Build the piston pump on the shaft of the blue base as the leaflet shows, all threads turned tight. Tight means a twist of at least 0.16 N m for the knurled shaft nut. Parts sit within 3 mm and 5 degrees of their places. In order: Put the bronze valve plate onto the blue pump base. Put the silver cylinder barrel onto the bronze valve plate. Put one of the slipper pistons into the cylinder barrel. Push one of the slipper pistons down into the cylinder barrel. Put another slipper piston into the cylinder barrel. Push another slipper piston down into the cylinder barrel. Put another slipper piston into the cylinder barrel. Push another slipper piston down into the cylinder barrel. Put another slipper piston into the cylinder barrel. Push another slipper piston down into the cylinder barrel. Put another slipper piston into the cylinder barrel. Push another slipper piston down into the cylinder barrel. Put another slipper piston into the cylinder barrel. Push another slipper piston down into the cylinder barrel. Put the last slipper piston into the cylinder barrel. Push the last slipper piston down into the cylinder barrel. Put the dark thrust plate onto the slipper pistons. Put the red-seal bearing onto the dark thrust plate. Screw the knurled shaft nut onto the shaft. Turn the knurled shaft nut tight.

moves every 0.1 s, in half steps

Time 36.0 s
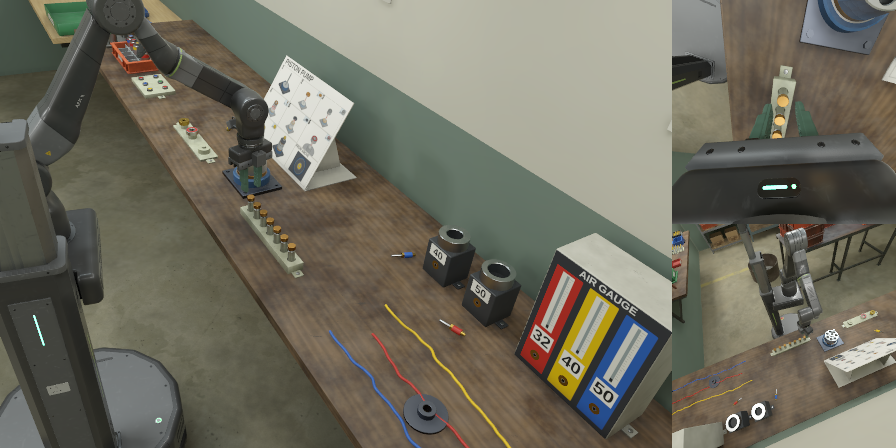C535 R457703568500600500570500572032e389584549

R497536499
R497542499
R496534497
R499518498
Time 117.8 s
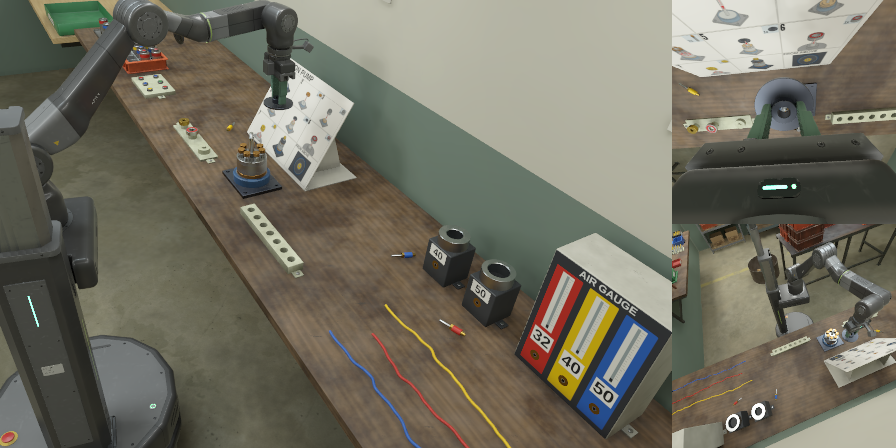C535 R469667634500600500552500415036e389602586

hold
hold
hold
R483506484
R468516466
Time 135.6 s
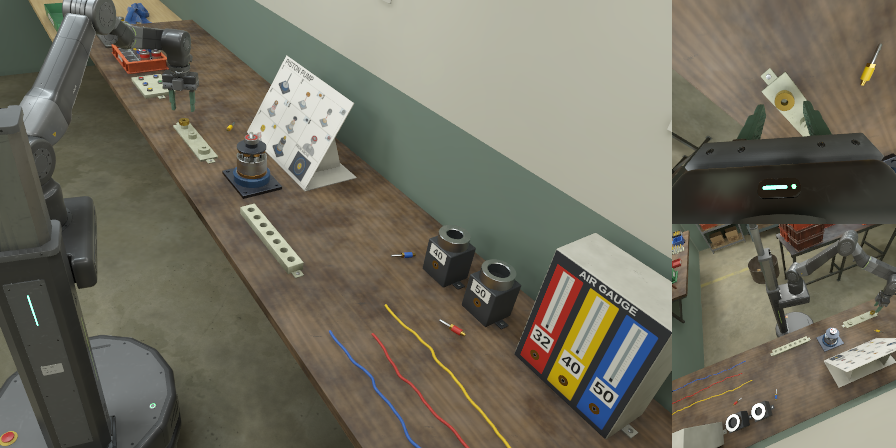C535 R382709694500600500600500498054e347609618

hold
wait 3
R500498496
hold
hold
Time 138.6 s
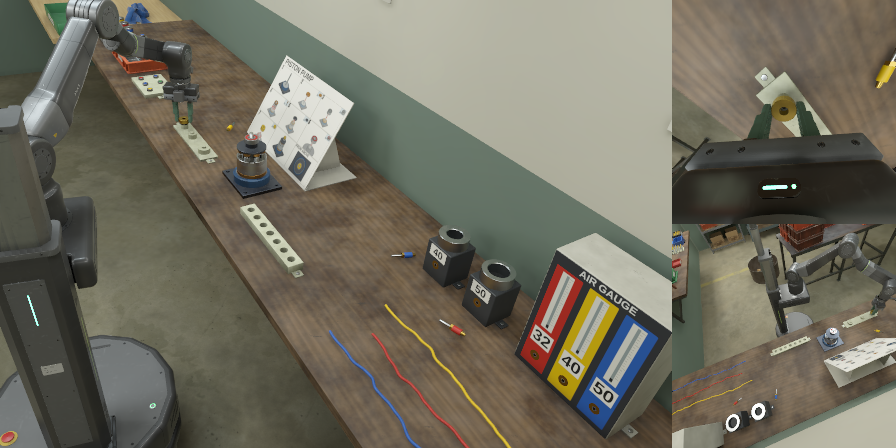C535 R383716692500600500600500498035e348612620

R512428483502492499500
R524428466500486500500
R540432450500480500500
R550438438500474500500
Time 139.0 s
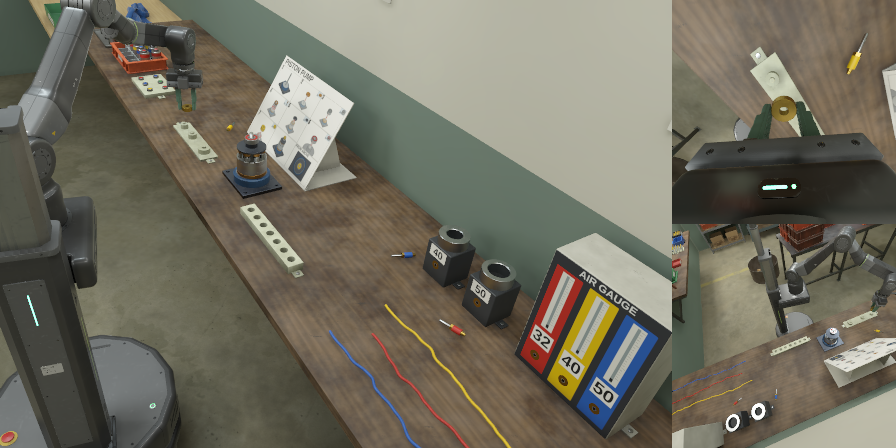C535 R390702684500600500600500510035e350603612

R558444430500468500500
R559450428500466500500
R559454425500468500500
R559456425500468500500
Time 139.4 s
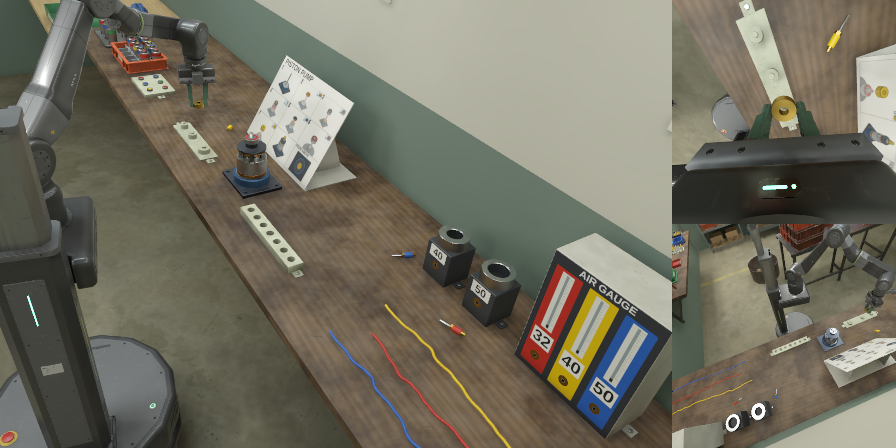C535 R403692669500600501594500534035e355593601

R561458424500466500500
R562458426499466498500
R561458424499468498500
R559458425499468498500
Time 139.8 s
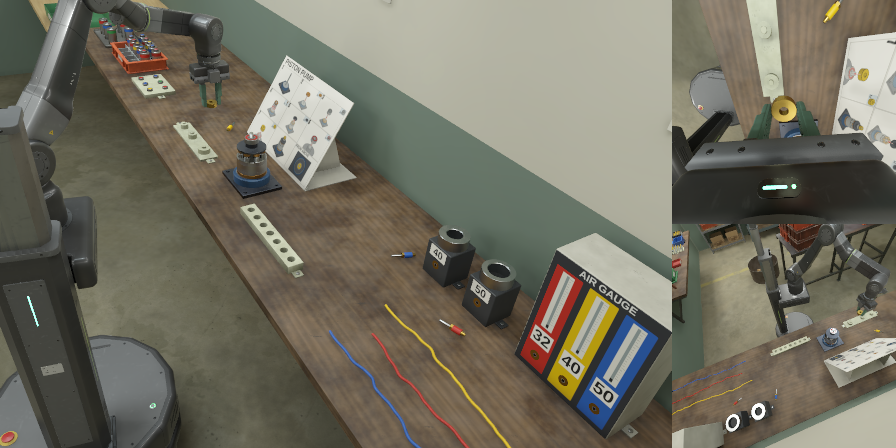C535 R417683654500600501583500556035e360587591

R561460424500468500500
R563466423498468501500
R565472422498472501500
R565476422499474498500
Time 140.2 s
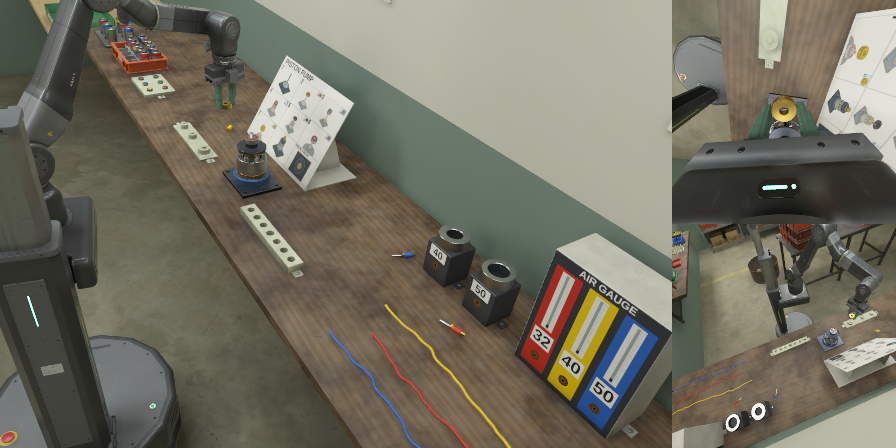C535 R431677638499600500568500573035e365584582

R564484421499476498500
R564496421500480500500
R565508422500486500500
R559518428500492500500
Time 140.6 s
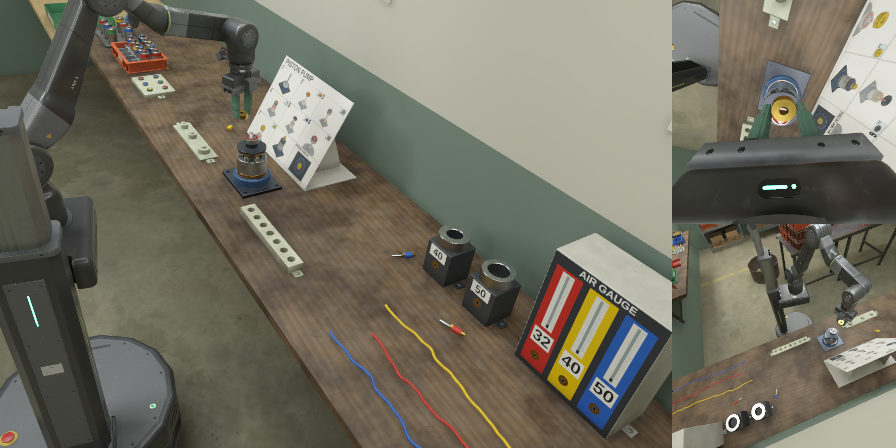C535 R445677621500600500558500581035e372583576

R546520443499496498500
R532516460
R515508480
hold
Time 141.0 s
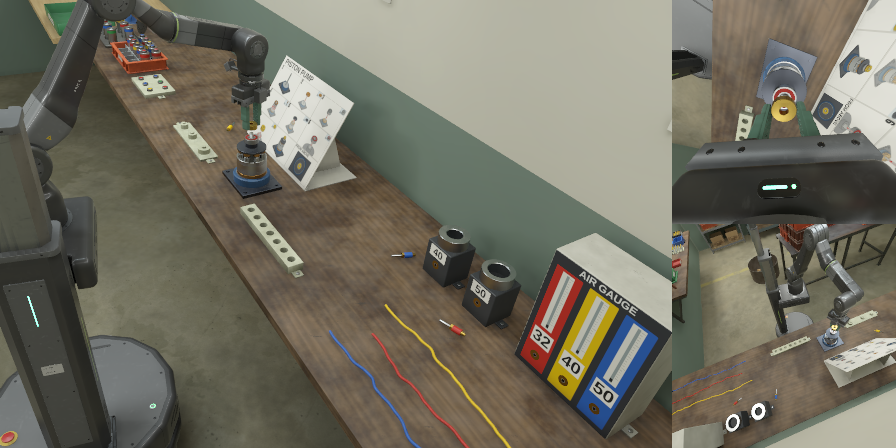C535 R452680614500600500557500582035e377585573

hold
R497498499
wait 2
R499508498
R499516498
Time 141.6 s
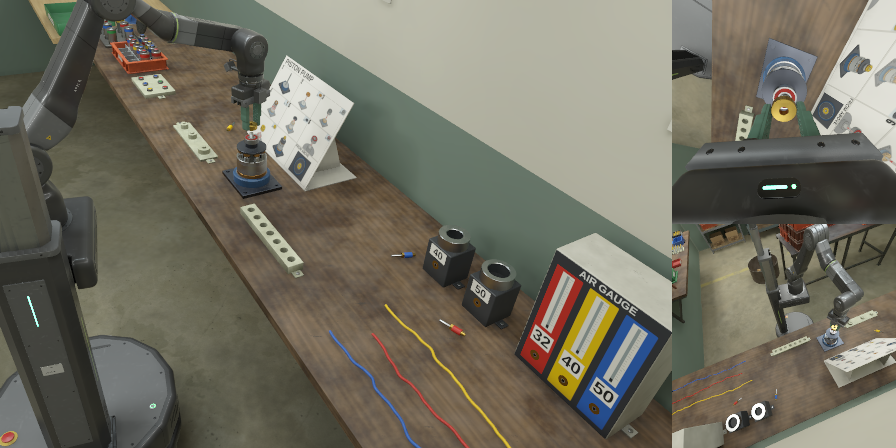C535 R452681614500600500557500582035e377585573

R499518498
R500516500
R497516499
R497514499
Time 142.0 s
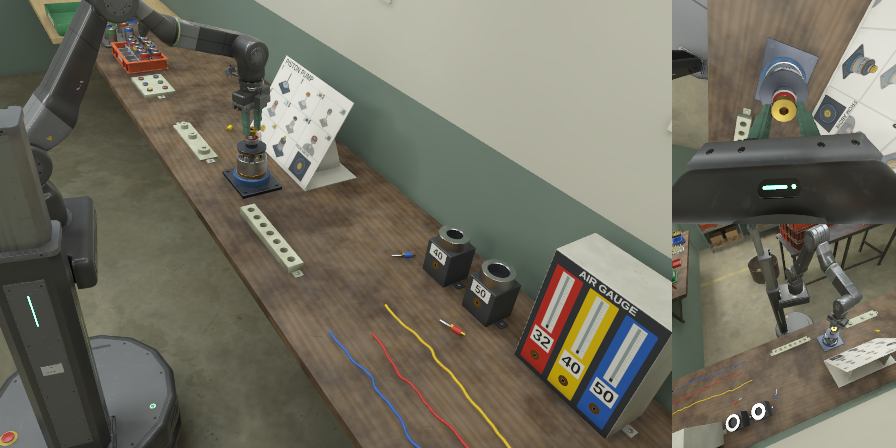C535 R452685614500600500557500582035e378586574

R499510498
hold
hold
R498502496500544500500
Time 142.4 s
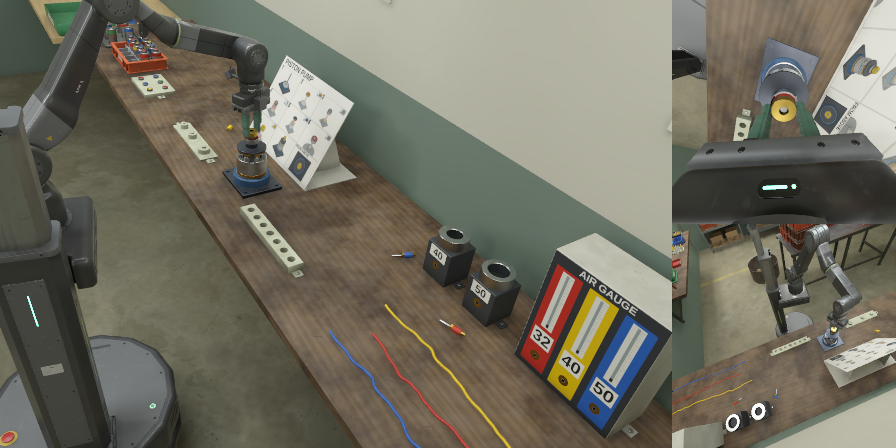C535 R452686614500600500557500582035e378586575

R498502496500588500500
R499502498500606500500
R499502498500608500500
R499502498500608500500
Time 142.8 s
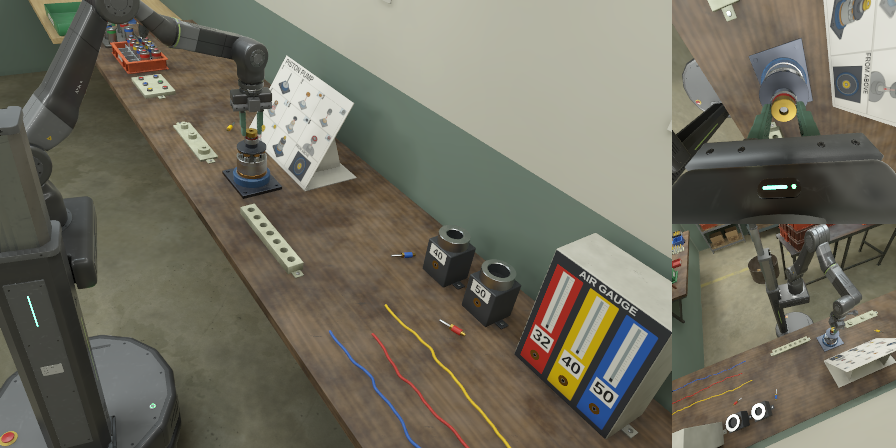C535 R452686614500600500597500525035e378586575

R499502498502608499500
R501502497502608499500
R501502497500608500500
R501502497500608500500
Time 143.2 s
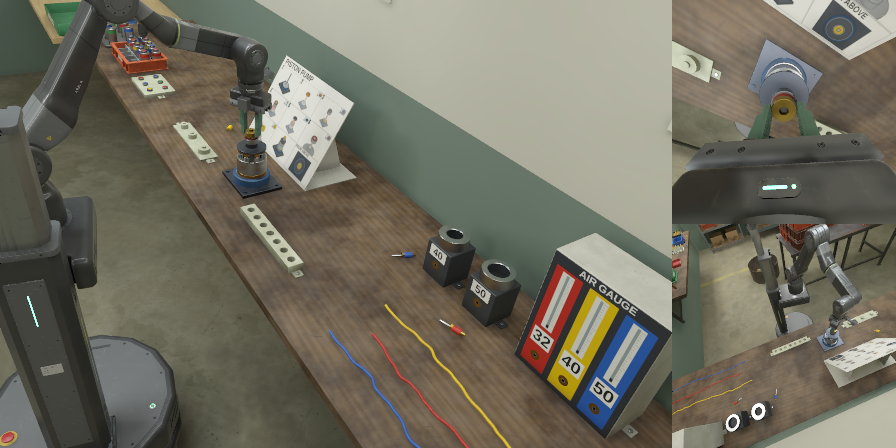C535 R451686614500600500591500458035e378586575

R501502497500608500500
R501502497500608500500
R503502496500608500500
R503502496500608500500
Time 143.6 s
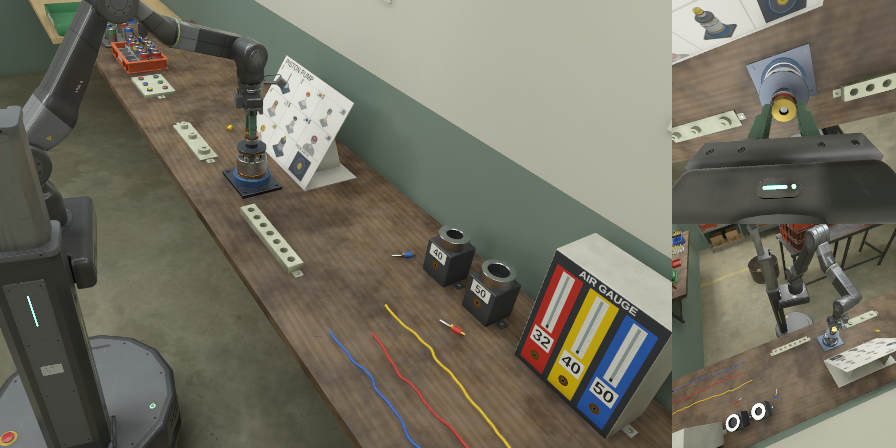C535 R451686615500600500524500403035e378586575

R503502496500608500500
R503502496500608500500
R503502496499608498500
R502502495499608498500
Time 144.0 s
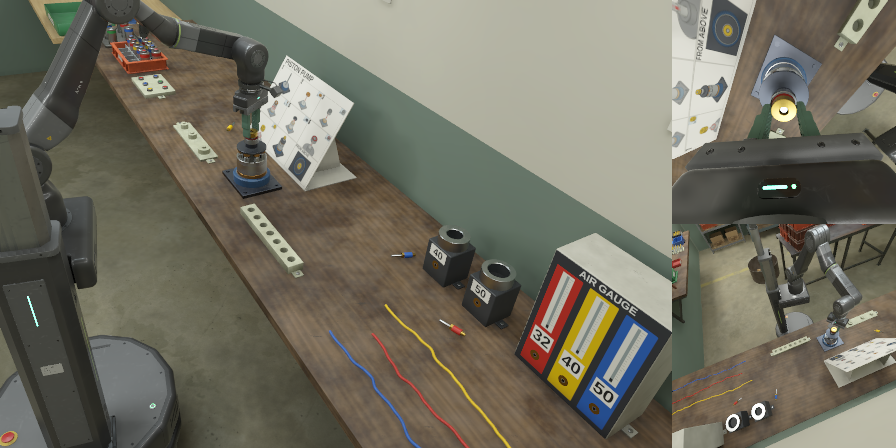C535 R451686615499600500448500415035e378587575

R502502495499608498500
R502502495499608498500
R502502495500608500500
R501502493500610500500
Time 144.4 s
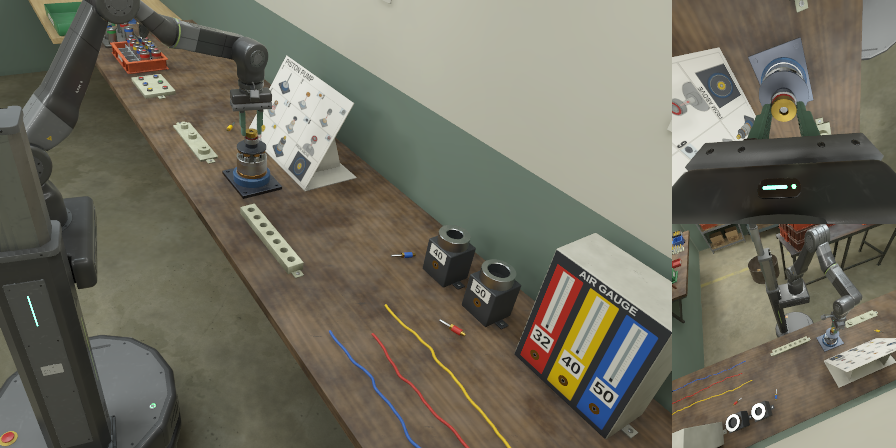C535 R451686615500600501405500467035e378586575

R501502493499610498500
R501502493498608501500
R501502493498600501500
R499502494498564501500
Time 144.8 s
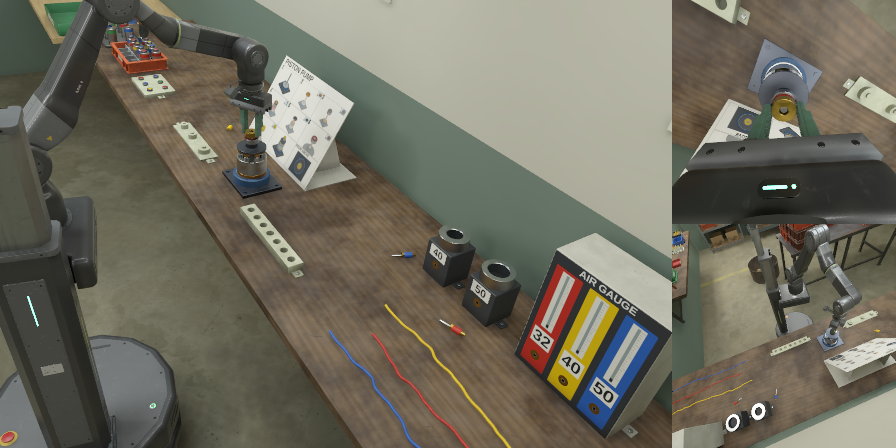C535 R452686615500600501414500552035e378586575

R499502494
hold
hold
R499502494498502501510
hold
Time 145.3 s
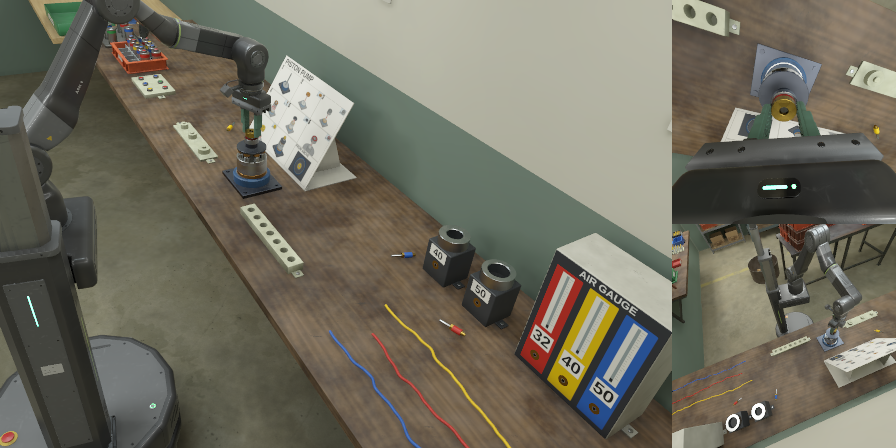C535 R452686615500600501420500561035e378586575

hold
hold
hold
hold
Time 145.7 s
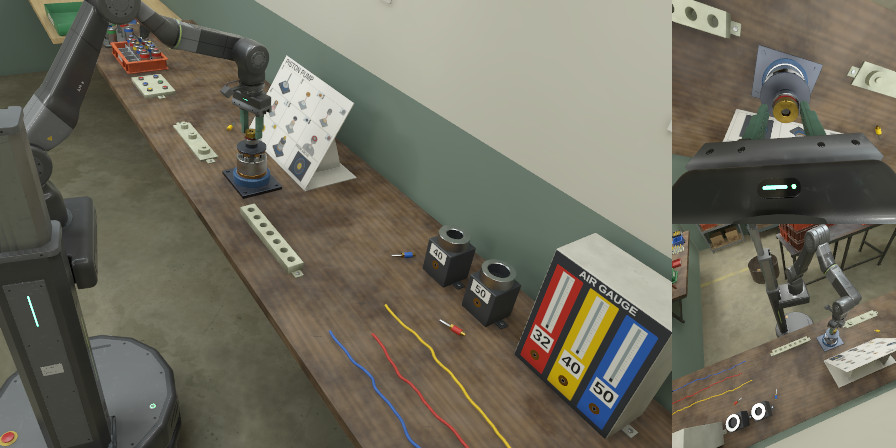C535 R452687614500600500421500561045e379587575

R497498499499476498500
R497498499499432498500
R497498499500402500500
R498498501500392500500
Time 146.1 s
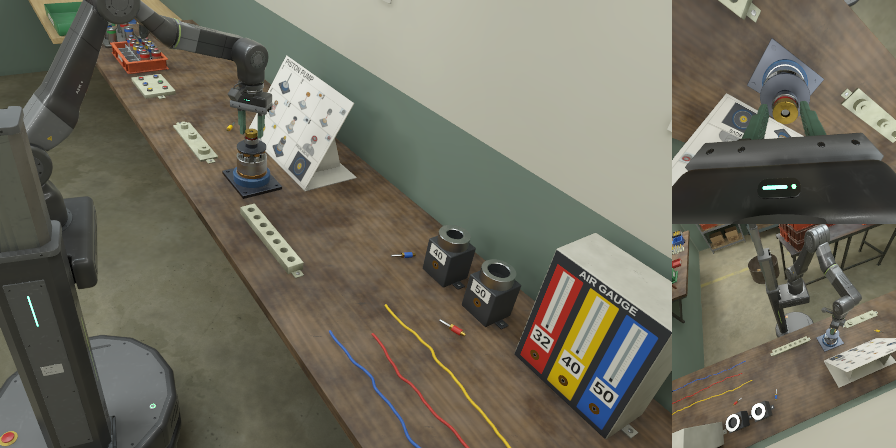C535 R452687614500600500403500523045e378587575

R500498500500390500500
R497498499500390500500
R499500498500392500500
R497500499500392500500
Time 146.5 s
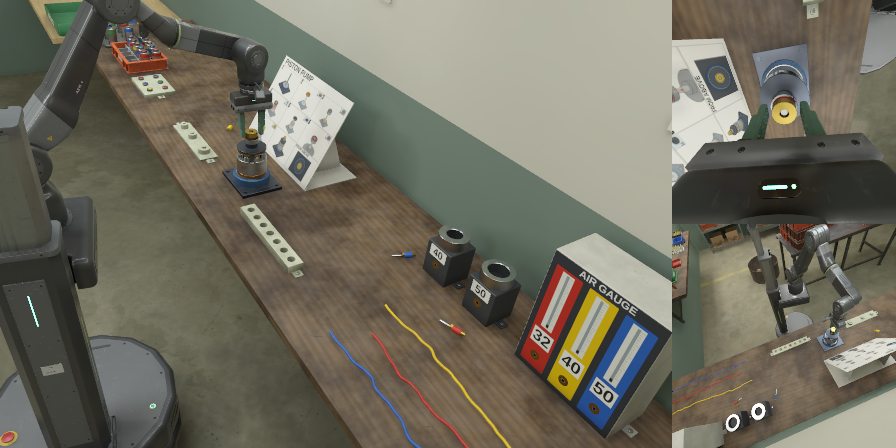C535 R452687614500600500417500445045e378587575

R497498499500390500500
R497498499500390500500
R499498498500390500500
R499498498500390500500
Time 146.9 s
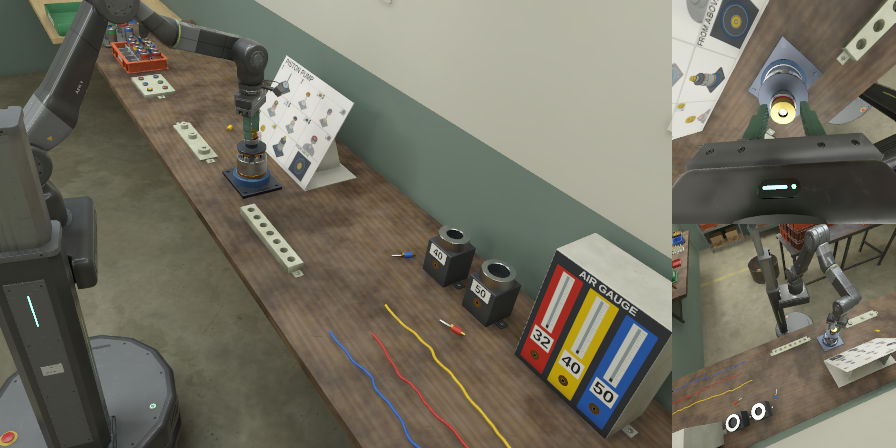C535 R452687614500600500483500401045e378586575

R497498499500390500500
R497498499500392500500
R498498501500392500500
R500498500500390500500
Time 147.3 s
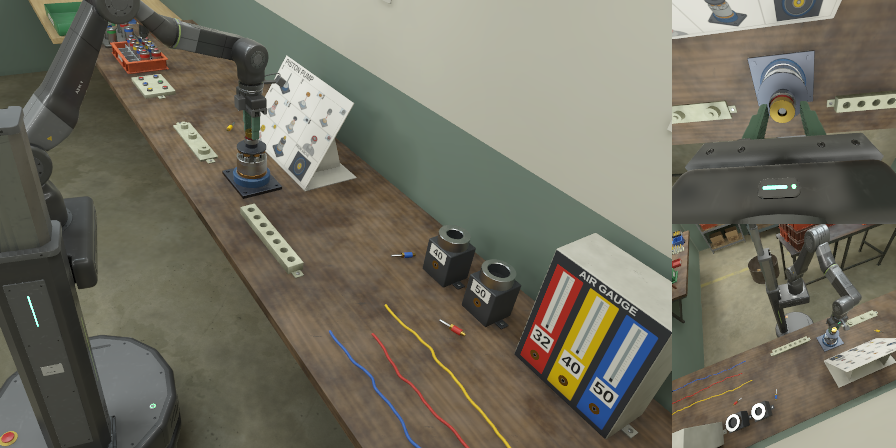C535 R452686614500600500560500420045e378586575

R497500499500390500500
R497500499500390500500
R497498499500390500500
R499498498499392498500
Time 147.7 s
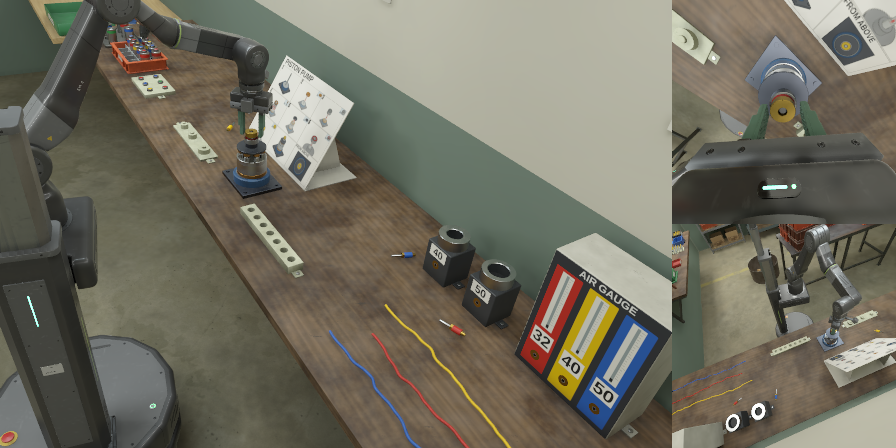C535 R452687614500600500599500489045e379587575

R499498498499392498500
R497498499500390500500
R497498499500390500500
R497498499500392500500
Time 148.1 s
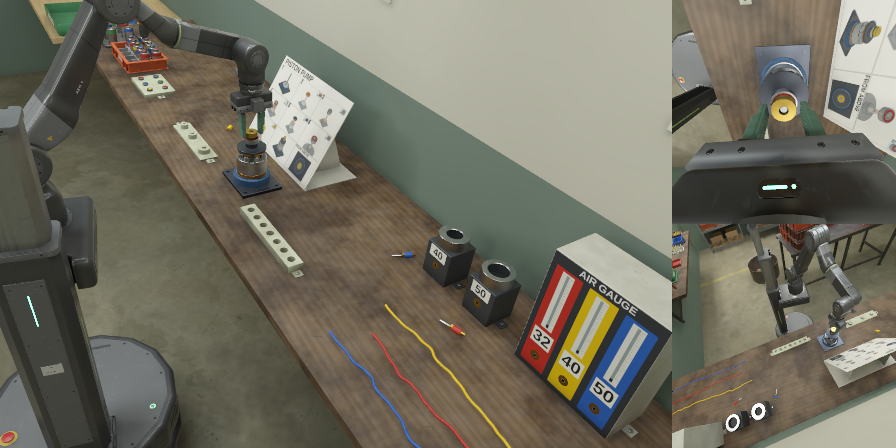C535 R452686614500600500576500565045e378586575

R497498499500392500500
R497498499500390500500
R499500498500414500500
R499500498502458499500
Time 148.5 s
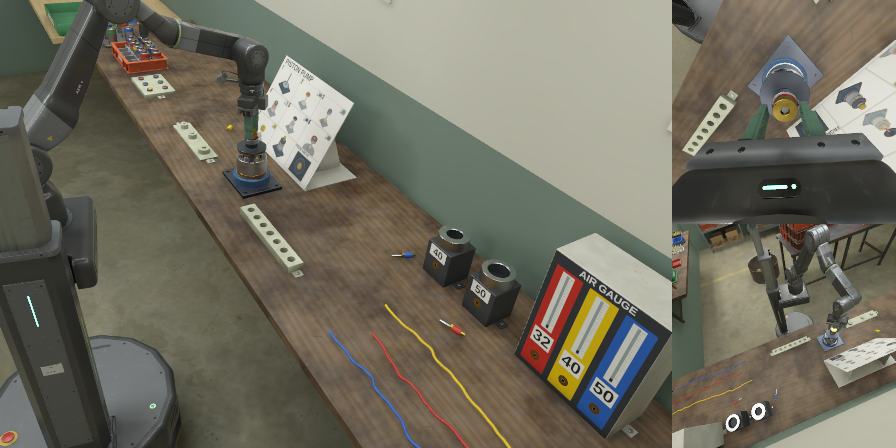C535 R452686614500600500512500599045e378587575

hold
R497498499500500500500
R498498501500500500477
R498498501
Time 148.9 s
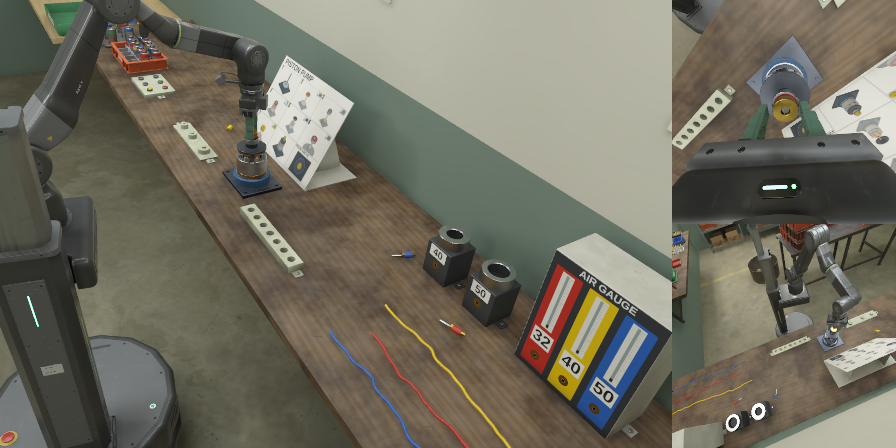C535 R452687614500600500507500600045e378586575

hold
hold
hold
hold
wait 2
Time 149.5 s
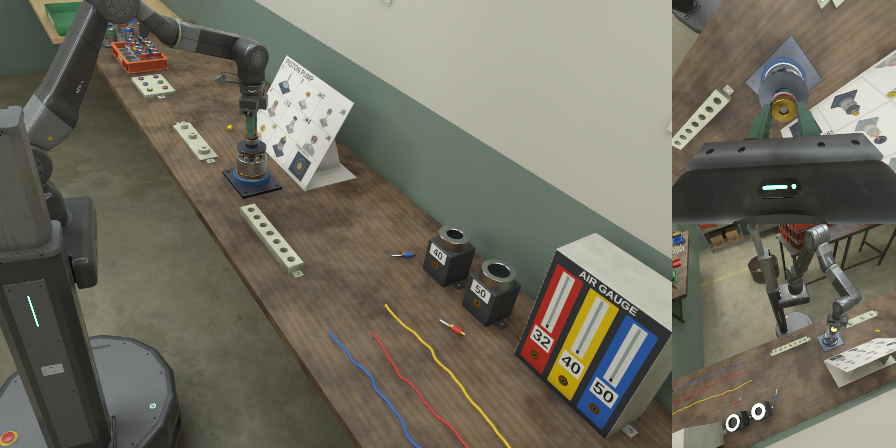C535 R452686615500600501507499600035e378586575

R498498496498546501500
R498498496498592501500
R498498496498608501500
R498498496498608501500
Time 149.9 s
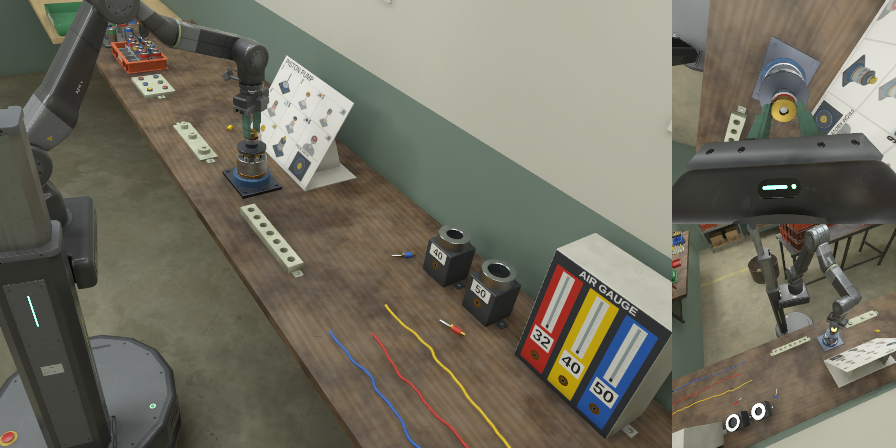C535 R452686614500600501556499583035e378586575

R498498496498610501500
R499498498498610501500
R499498498500610500500
R499498498500610500500
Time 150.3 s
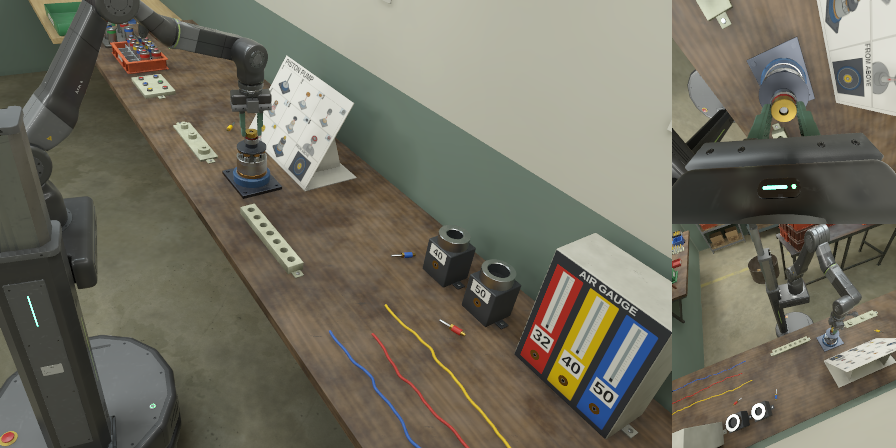C535 R452687614500600500599499516035e378586575

R499498498501610502500
R501498497501608502500
R501498497500610500500
R502498499500610500500
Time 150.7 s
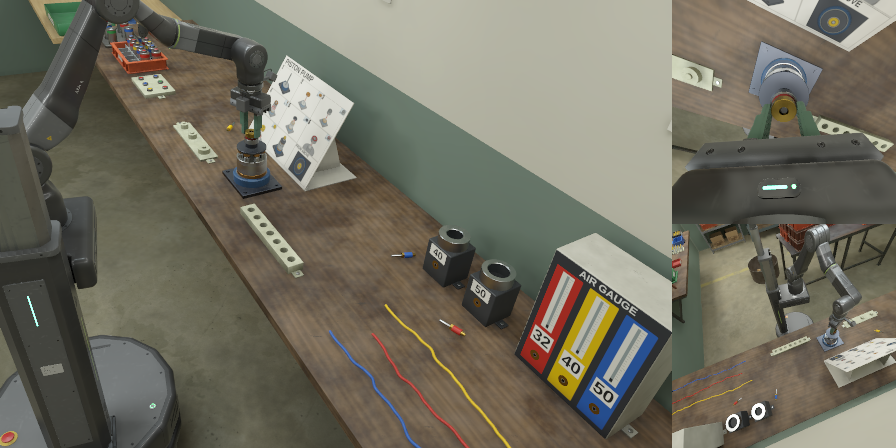C535 R451687614500600500579500439035e378586575

R502498499500610500500
R503498496500610500500
R503498496500610500500
R503498496500610500500
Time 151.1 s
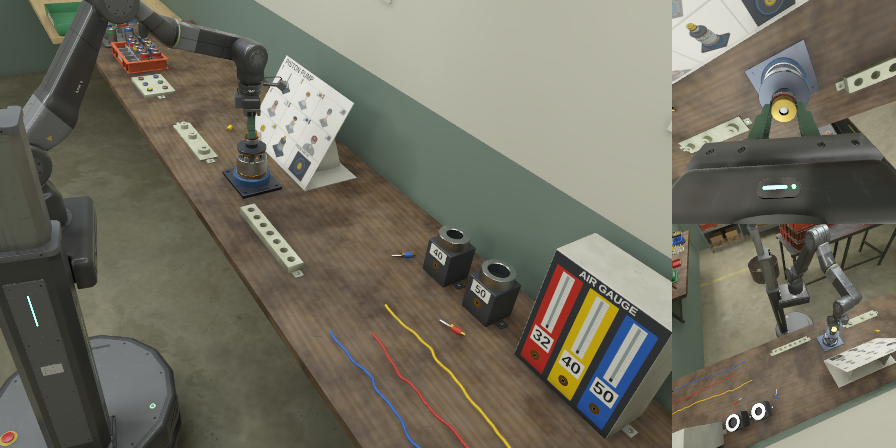C535 R451687615500600500510500400035e378587575

R503498496502610499500
R503498496502610499500
R504498494500610500500
R504498494499610498500
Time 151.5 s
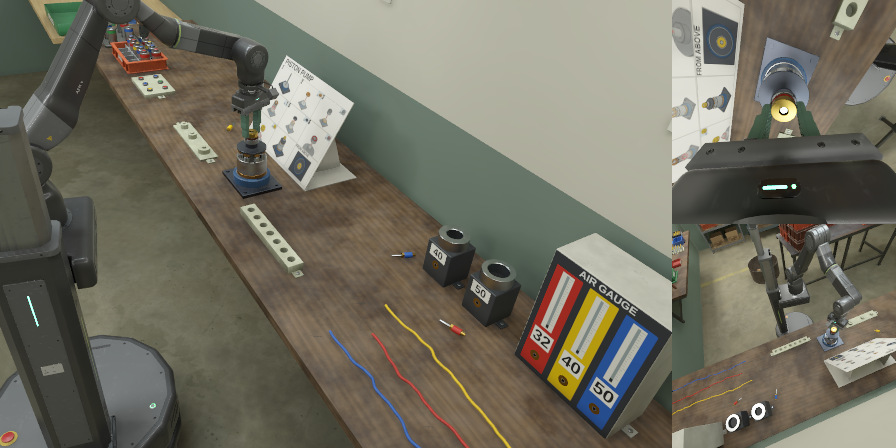C535 R451687615499600500434500425035e379587575

R504498494499608498500
R502498495499608498500
R501498493499610498500
R501498493500610500500
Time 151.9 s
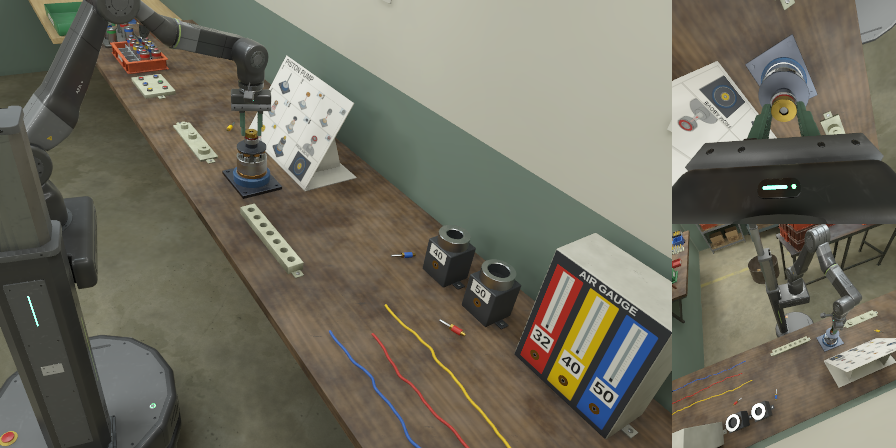C535 R451687615500600501400500496035e378586575

R501498493498610501500
R501498493498602501500
R499498494498564501500
R499498494498524501500
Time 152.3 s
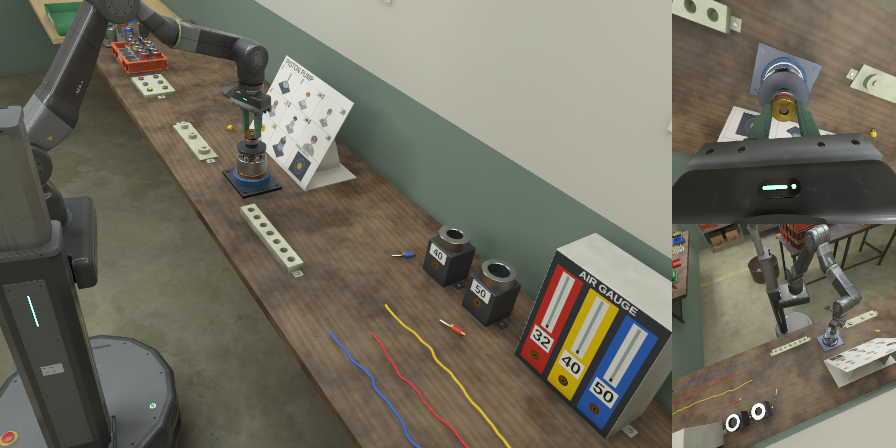C535 R452687615500600501419500559035e378587575

hold
hold
R499498494500500500510
hold
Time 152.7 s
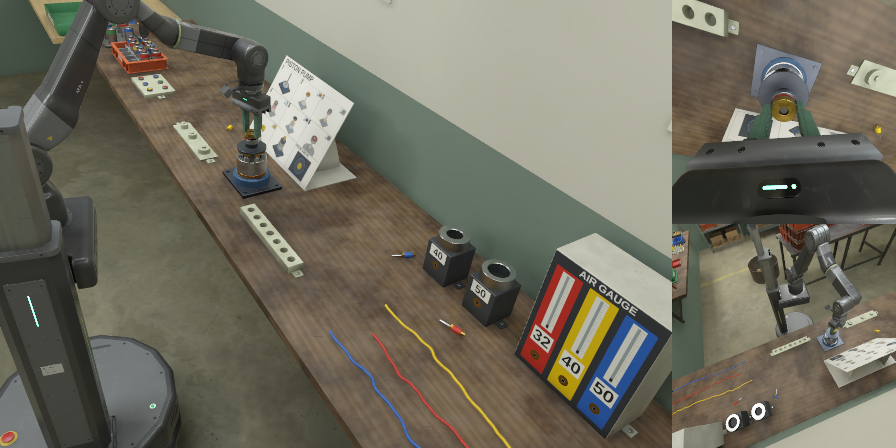C535 R452687615500600501421500561035e378586575

hold
hold
R498498496498492501500
R497498499500454500500
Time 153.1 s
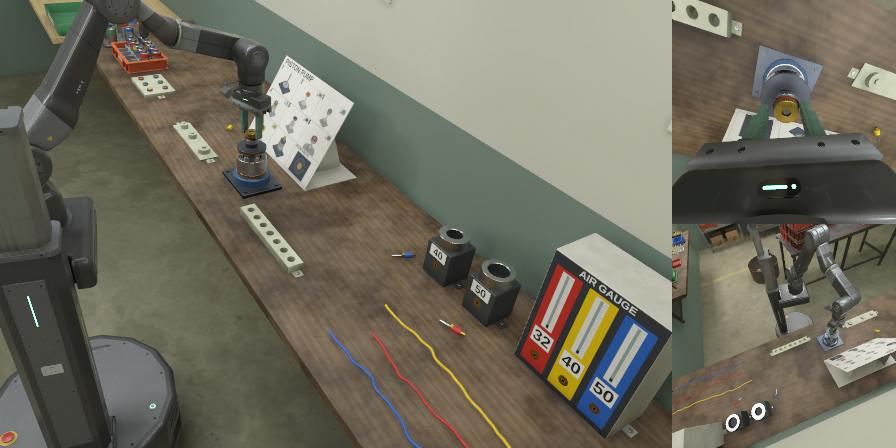C535 R452687614500600500417500556045e379587575

R498500501500412500500
R497498499500394500500
R497498499500392500500
R497498499500390500500
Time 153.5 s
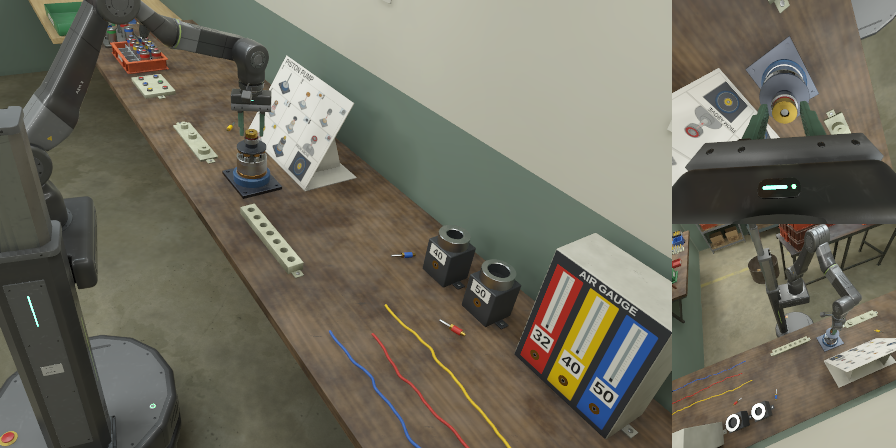C535 R452687614500600500402500482045e378587575

R499500498500390500500
R500500500500390500500
R497498499502392499500
R497498499502392499500
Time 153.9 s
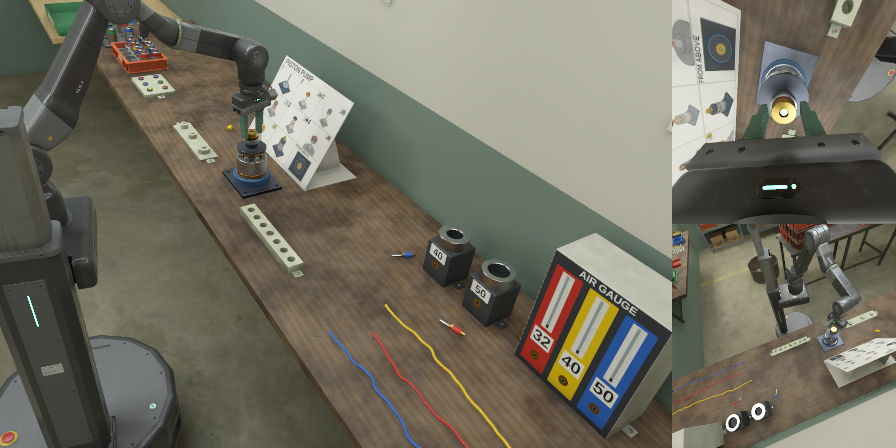C535 R452687614500600500445500416045e378587575

R497498499500390500500
R500498500499390498500
R500500500500390500500
R497498499500390500500
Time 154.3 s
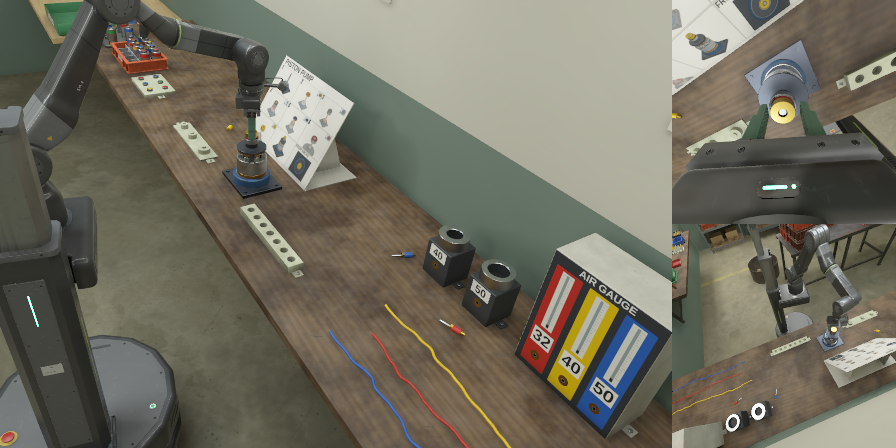C535 R452687614500600500514500401045e379587575

R497498499500392500500
R497498499500392500500
R497500499500390500500
R499500498499390498500
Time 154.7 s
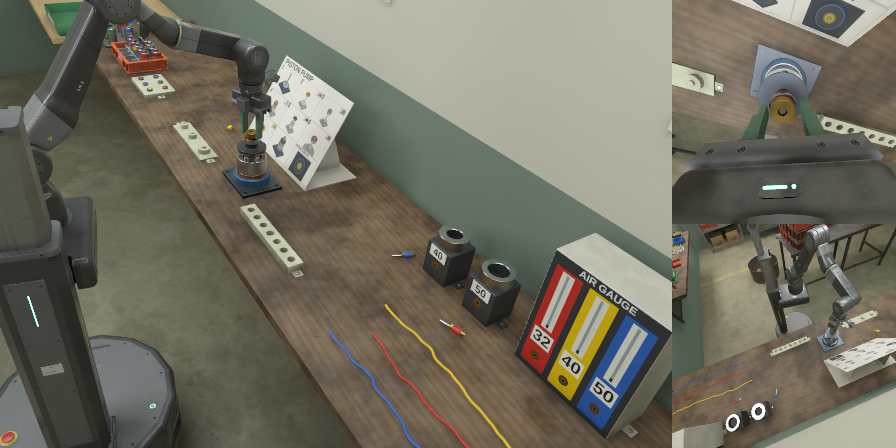C535 R452687614500600500581500442045e379587575

R499498498499390498500
R497498499500390500500
R497498499500392500500
R497498499500392500500
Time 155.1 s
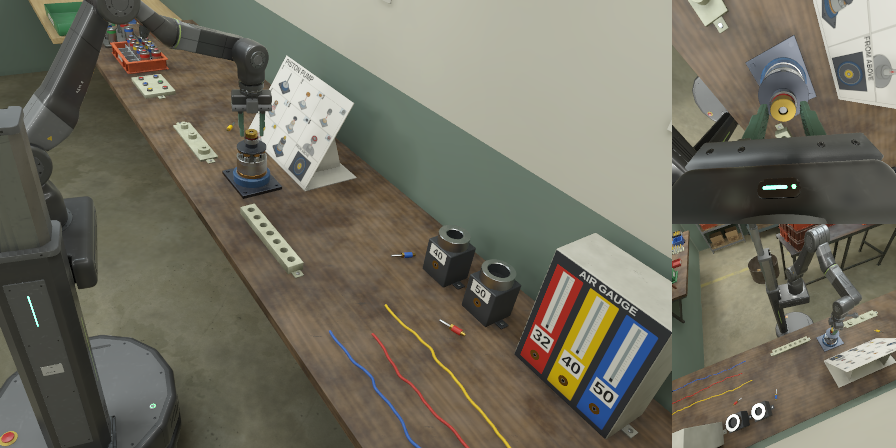C535 R452687614500600500596500529045e378587575

R497498499500390500500
R499498498500390500500
R499500498500390500500
R497500499500392500500
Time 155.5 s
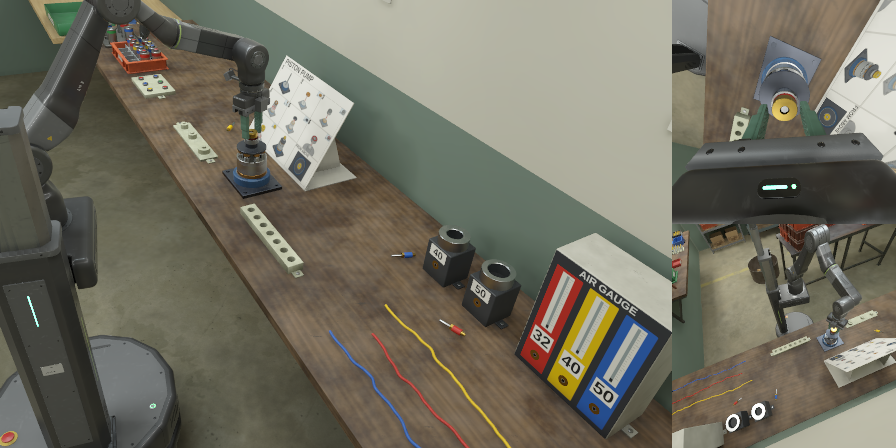C535 R452687614500600500553500585045e379587575

R498498501502398499500
R498498501502436499500
R499498498500476500500
hold
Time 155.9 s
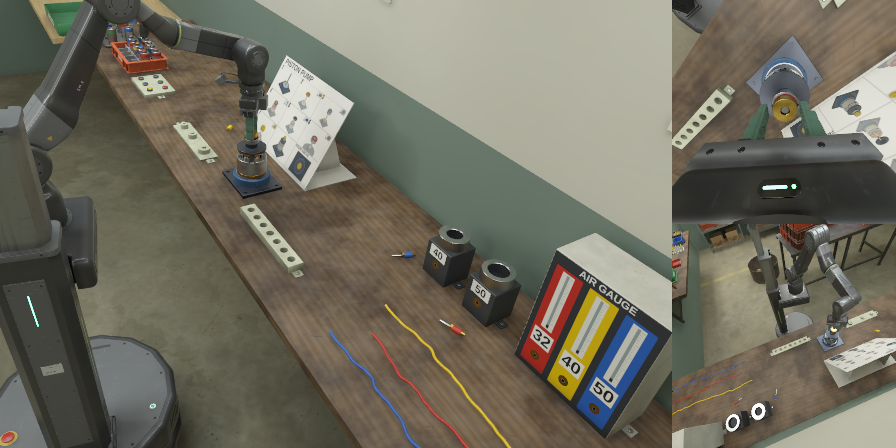C535 R452687614500600500507500600045e379587575

R497498499500500500477
hold
hold
hold
hold
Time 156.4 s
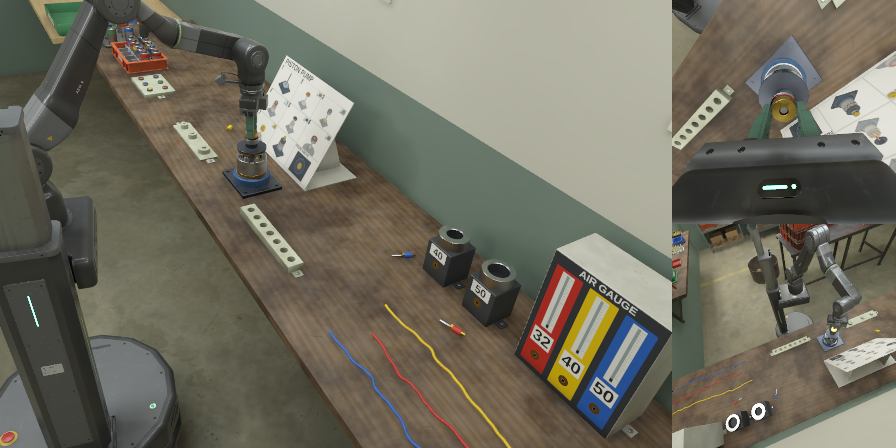C535 R452687615500600501507499600035e378587575

hold
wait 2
R498500496500546500500
R498500496500592500500
R498500496498610501500
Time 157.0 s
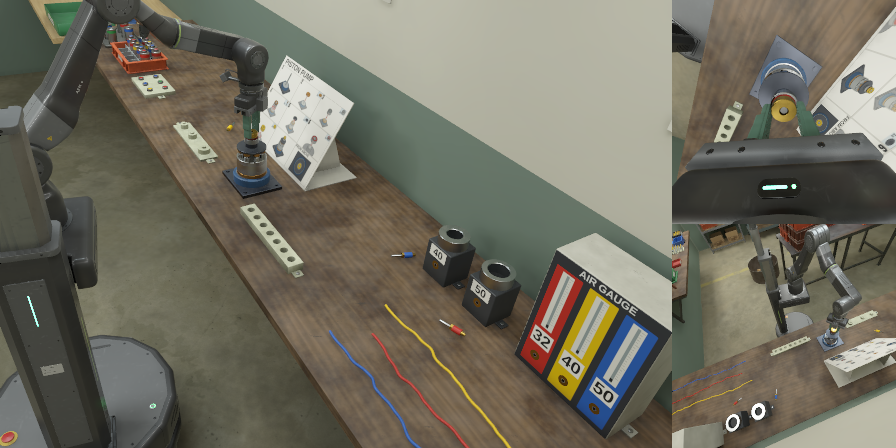C535 R452687614500600501538499592035e378586575

R498500496500610500500
R498500496500610500500
R499500498498610501500
R499500498500610500500
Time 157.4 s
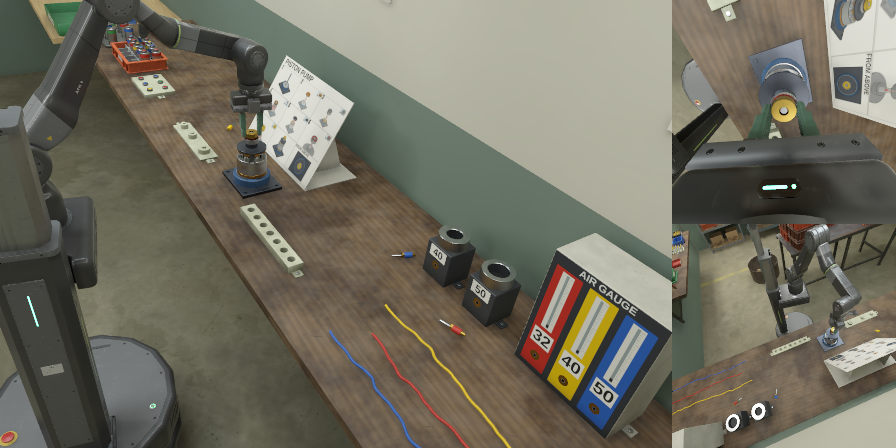C535 R452687614500600500597500525035e378586575

R499500498500610500500
R501500497500610500500
R501500497500608500500
R501500497500608500500
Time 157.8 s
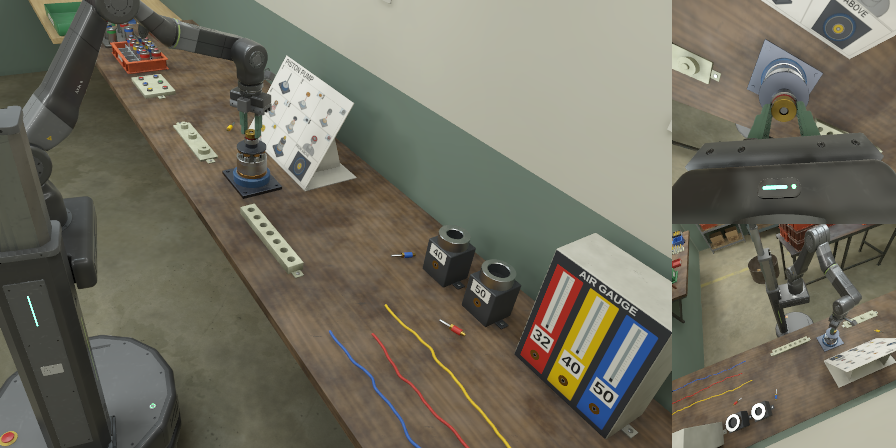C535 R451687614500600500585500448035e378586575

R501500497500610500500
R501500497501610502500
R503500496500610500500
R503500496500610500500
